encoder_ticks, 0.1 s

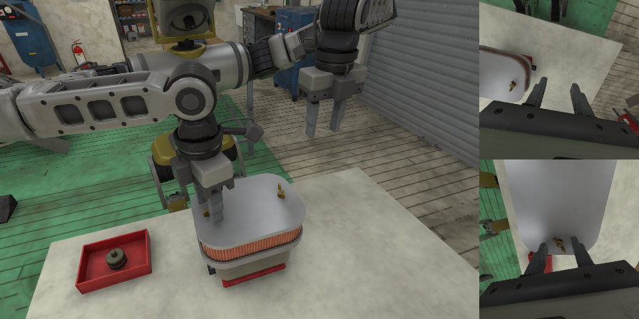R joints 105 32 -92 101 -76 93 -26, 423 -98 193, 0 0 -100, 99 10 0, 46. L joints 125 44 -102 107 -63 95 -125, 389 168 261, 0 0 -100, 13 99 0, 45. Torso joints 377. Base. Camera 734 -176 521, -74 33 -59, 43 90 -3
3247,2407,1002,3197,1184,3111,1750,46,3468,2543,888,3270,1336,3125,625,45,377,0,0,2048

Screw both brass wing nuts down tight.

3271,2425,1026,3204,1212,3145,1712,46,3468,2542,888,3270,1337,3125,625,45,377,0,0,2048
